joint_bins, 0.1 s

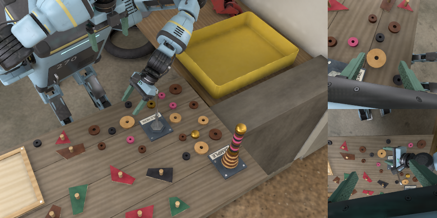R joints 161 8 -79 85 -50 107 -93, 365 17 374, 0 0 -100, 0 100 0, 110. L joints -35 144 59 118 129 -32 138, 424 26 85, -9 -65 -76, -99 12 1, 72. Torso joints 354. Base. Camera 1081 -412 1033, -46 43 -78, 67 74 1

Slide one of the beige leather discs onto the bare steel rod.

128 128 128 128 128 128 128 255 129 131 123 130 124 138 135 167 128 128 128 128
